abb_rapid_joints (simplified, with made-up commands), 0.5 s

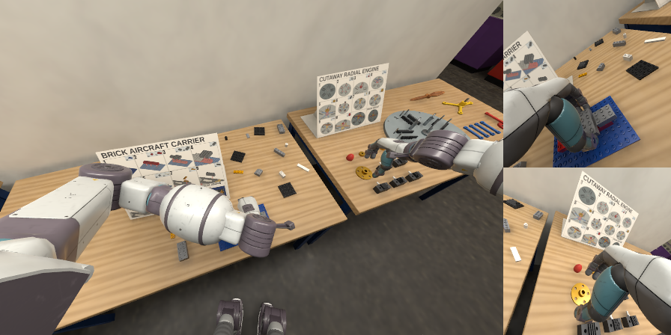R joints 111 75 -123 111 -136 39 -118, 637 -430 153, 0 -1 -100, 100 0 0, 75, tips 22 10 153, 30 106 154, 6 106 154. L joints 64 33 -101 133 11 -113 122, 385 42 55, 0 0 -100, -90 -44 0, 57, tips 21 -18 153, 30 -96 154, 6 -97 154. Torso joints 529. Base. Camera 149 9 734, 58 7 -81, 12 -99 0
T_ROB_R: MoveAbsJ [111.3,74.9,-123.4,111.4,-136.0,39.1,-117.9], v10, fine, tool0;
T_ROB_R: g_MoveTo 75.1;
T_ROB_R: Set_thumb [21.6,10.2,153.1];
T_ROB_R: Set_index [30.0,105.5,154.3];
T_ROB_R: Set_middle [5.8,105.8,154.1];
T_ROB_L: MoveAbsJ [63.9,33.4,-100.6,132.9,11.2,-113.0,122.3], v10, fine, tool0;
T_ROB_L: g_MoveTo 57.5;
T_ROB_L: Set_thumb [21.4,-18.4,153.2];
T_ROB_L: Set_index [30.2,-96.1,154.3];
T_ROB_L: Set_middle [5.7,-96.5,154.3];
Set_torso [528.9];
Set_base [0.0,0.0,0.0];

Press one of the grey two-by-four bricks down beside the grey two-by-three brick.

T_ROB_R: g_MoveTo 75.3;
T_ROB_R: Set_thumb [21.7,10.5,153.0];
T_ROB_R: Set_index [29.9,105.4,154.3];
T_ROB_R: Set_middle [5.8,105.2,154.1];
T_ROB_L: MoveAbsJ [63.5,33.5,-100.7,132.0,10.8,-111.4,122.1], v20, fine, tool0;
T_ROB_L: g_MoveTo 42.7;
T_ROB_L: Set_thumb [23.6,-48.2,147.2];
T_ROB_L: Set_index [29.9,-76.4,150.4];
T_ROB_L: Set_middle [5.8,-85.8,152.1];
Set_base [0.1,0.0,0.0];
